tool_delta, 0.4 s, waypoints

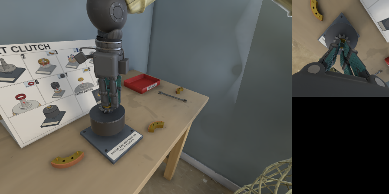R -85 226 357, 0 100 1, 13 -1 99, 12. Camera 375, 5 50 86, 100 -10 0

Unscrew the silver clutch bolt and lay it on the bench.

R501500500500500500513
